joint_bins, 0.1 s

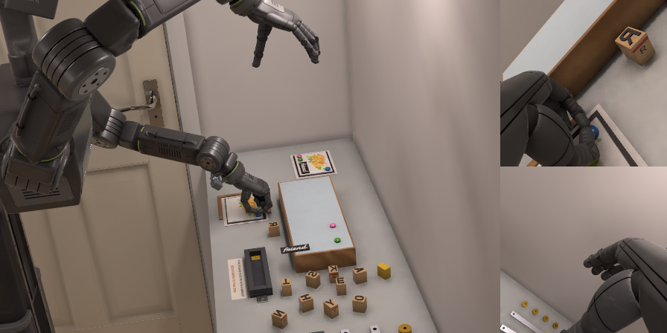R joints 153 34 -127 88 114 -71 43, 533 -177 600, 0 0 -100, 100 0 0, 81, tips 13 -10 103, 18 89 104, 3 90 105, -11 90 102, -24 88 86. L joints 1 45 -25 99 27 -46 24, 467 299 10, 0 0 -100, -99 11 0, 0, tips 15 -32 91, 16 -43 92, 5 -37 62, -8 -33 55, -18 -32 50. Torso joints 840. Base. Camera 424 -1541 1114, 2 89 -46, 99 -8 -11

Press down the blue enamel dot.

128 128 128 128 128 128 128 255 128 128 128 128 128 128 128 128 128 128 128 128 128 128 128 128 128 128 127 128 129 128 2 128 128 128 128 128 128 128 128 128 128 128 128 128 128 128 128 128 128 128
